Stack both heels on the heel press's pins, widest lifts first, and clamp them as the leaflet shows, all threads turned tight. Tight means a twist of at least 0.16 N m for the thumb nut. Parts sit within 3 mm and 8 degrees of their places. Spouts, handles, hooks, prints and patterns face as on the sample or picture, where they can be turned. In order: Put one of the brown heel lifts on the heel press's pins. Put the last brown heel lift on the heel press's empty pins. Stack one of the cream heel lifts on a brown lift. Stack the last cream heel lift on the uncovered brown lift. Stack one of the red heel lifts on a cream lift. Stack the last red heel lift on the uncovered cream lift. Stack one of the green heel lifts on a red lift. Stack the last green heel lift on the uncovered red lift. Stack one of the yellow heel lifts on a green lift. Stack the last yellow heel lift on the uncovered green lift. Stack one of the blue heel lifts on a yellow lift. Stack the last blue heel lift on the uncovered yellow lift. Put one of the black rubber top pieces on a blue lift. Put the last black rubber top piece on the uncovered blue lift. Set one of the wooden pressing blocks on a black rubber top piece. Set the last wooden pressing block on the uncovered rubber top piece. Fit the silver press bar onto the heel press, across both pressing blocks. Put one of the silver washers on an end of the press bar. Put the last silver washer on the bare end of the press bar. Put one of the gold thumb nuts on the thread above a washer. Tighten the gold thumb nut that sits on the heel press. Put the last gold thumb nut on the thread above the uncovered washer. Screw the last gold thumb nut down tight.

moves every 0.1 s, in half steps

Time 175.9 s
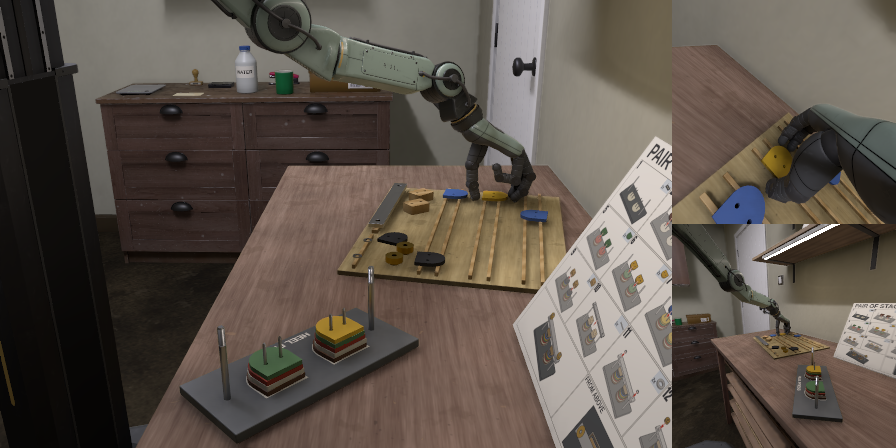C521 R584608569499600500600501500059t519516649i531595650m508595650r487548579e478519538

hold
Rt500504500i500496500m500497500
Rt500505500i500495500m500495500
Rt500505500i500495500
Rt500505500i500494500m500495500
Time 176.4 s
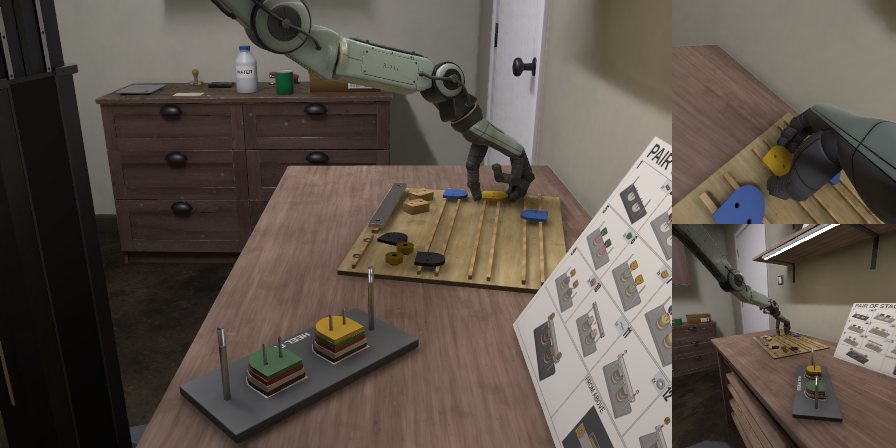C521 R584608569499600500600501500050t519521649i531590650m508590650r487548579e478519538

Rt500504500i500494500m500495500
Rt500504500i499499500
Rt500501500i499498500m501500500
Rt500505499i499497499m500499499
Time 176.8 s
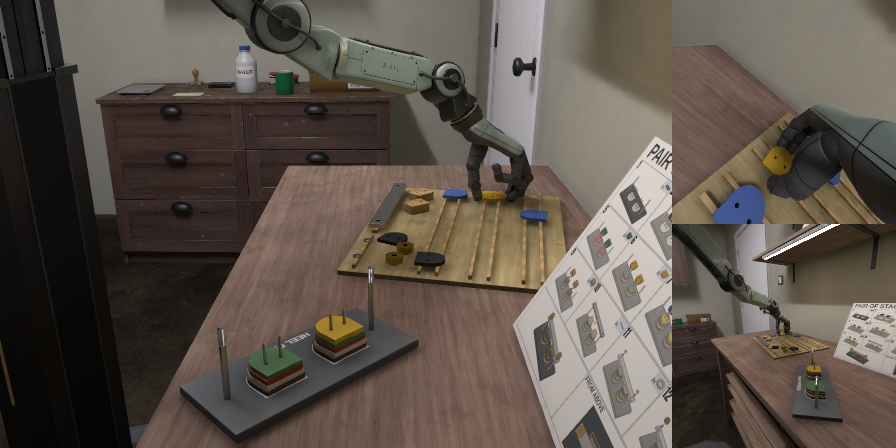C521 R584608569499600500600501500047t519522649i531588650m508588650r487548579e478519538

Rt501509499i500494499m500497499r500500497
Rt501511498i500493499m500495499r500500496
Rm500496499
Rt501511498i499493499m500495499r500500497
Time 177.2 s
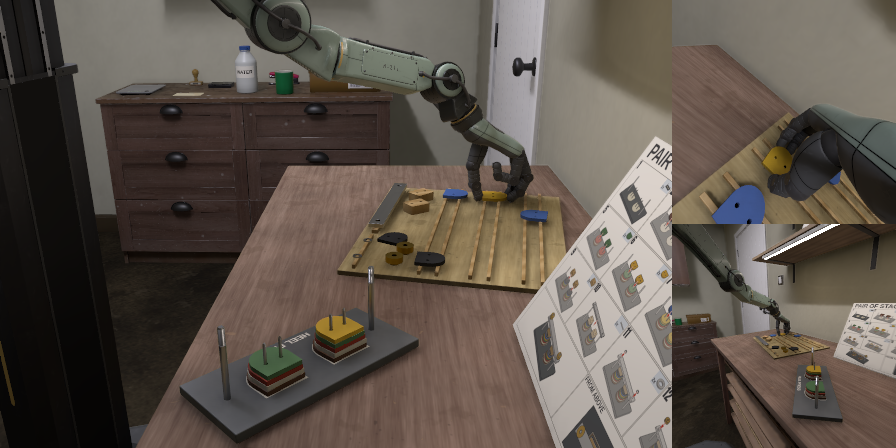C521 R584608569499600500600501500045t519523649i531587650m508587649r487548576e478519538

Rr500500497
Rr500500497
Rr500501497
R500496500r500501497
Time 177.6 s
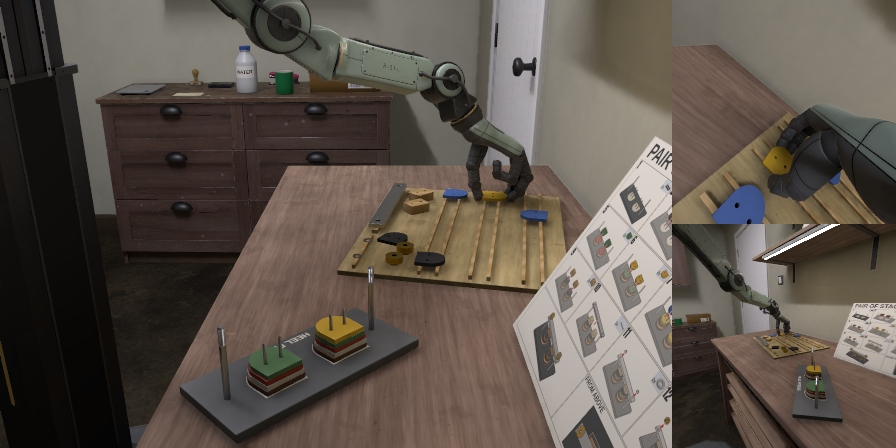C521 R584608569499600500600501500045t519523649i531587650m508587650r487549572e478519538

R500482500e497484500
R500466500r500501497e497468500
R500454500e496464499
R497454500e494466500
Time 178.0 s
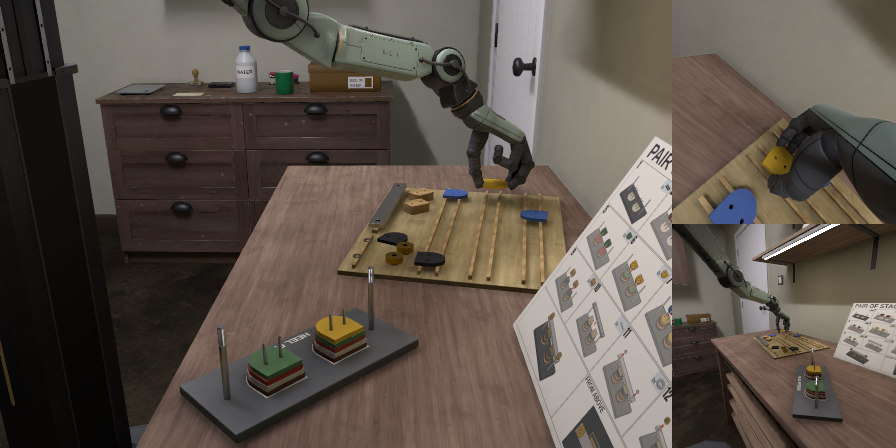C521 R584600569500600500600500500045t519523649i531587650m508587650r487550568e478514537

R500462500r500502499e500460500
R502478501e506458502
Re504476501
R500500500
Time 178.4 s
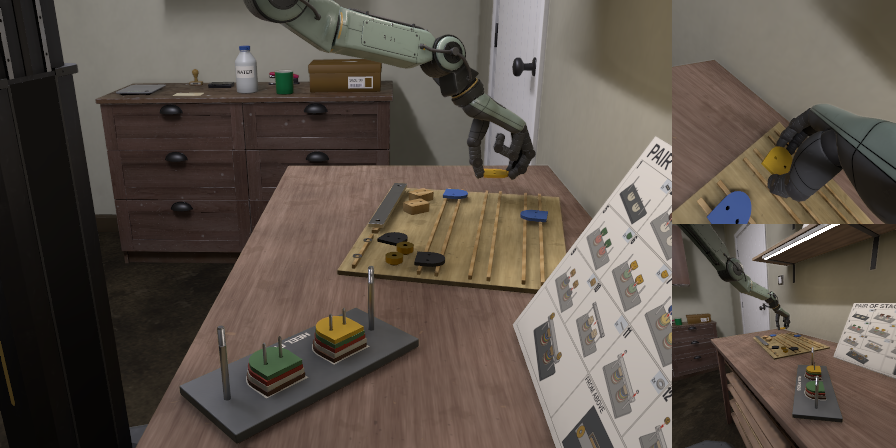C521 R584596569499600500600501500045t519523649i531587650m508587650r487552568e478507538

hold
hold
hold
R497496500498504499500
R496494499498510499500
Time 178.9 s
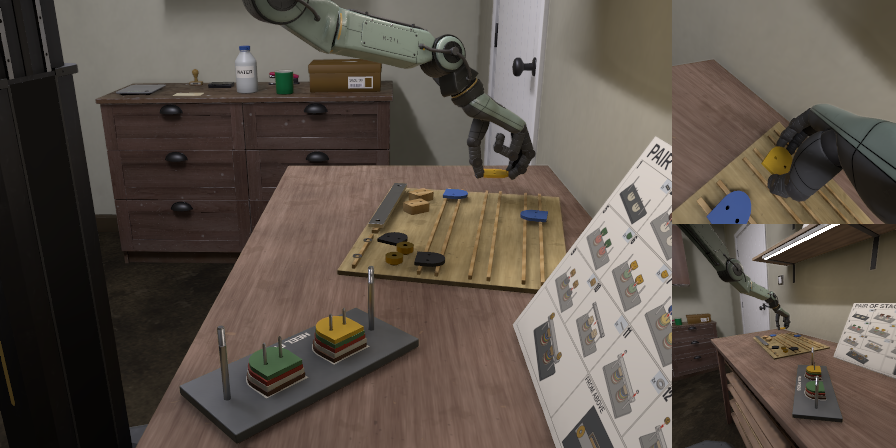C521 R584595569500600500600500498045t519523649i531587650m508587650r487552568e478508538

R494490495501518498500
R489486488500524500500
R486486477500528500500
R485488466500534500500
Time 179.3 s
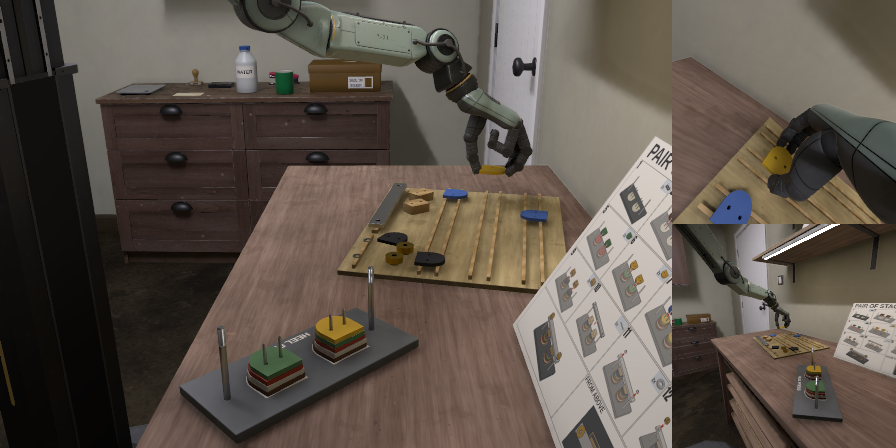C521 R581593566500600500598500481045t519523649i531587650m508587650r487552568e474511538

R483488456498536499500
R482488447497536500500
R482490439497538500500
R480492432498538499500
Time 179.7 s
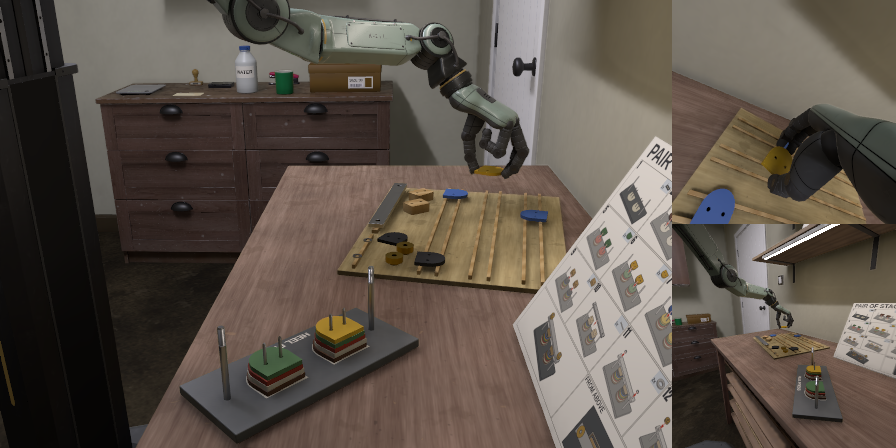C521 R578590554501600499589499454045t519523649i531587650m508587650r487552568e469515536

R479494426500536500500
R478496422499538502500
R478496419497538500500
R476498415497536500500
